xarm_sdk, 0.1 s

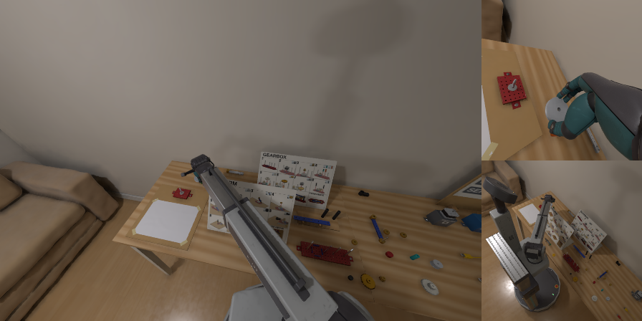R 612 529 158, -1 0 -100, 82 57 0, 46, tips 15 14 122, 24 75 123, 6 76 123, -8 28 65, -16 31 56. Base. Camera 36 186 872, 72 11 -68, 16 -99 0
arm.set_servo_cartesian([611.9, 528.6, 158.2, -179.7, -0.3, 125.0])
arm.set_gripper_position(421)
arm.move_thumb(15.4, 14.2, 122.2)
arm.move_index(24.4, 75.0, 123.1)
arm.move_middle(6.3, 75.8, 123.0)
arm.move_ring(-7.9, 28.4, 64.6)
arm.move_little(-16.5, 31.2, 56.3)
base.move(0.0, 0.0, 0.0)

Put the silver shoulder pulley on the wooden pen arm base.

arm.set_servo_cartesian([595.8, 590.5, 135.8, -180.1, -0.4, 126.9])
arm.set_gripper_position(286)
arm.move_thumb(16.0, 31.6, 118.2)
arm.move_index(23.1, 66.1, 122.1)
arm.move_middle(6.1, 64.7, 120.0)
arm.move_ring(-8.1, 28.4, 62.9)
arm.move_little(-15.8, 31.4, 57.3)
base.move(0.1, 0.0, 0.0)
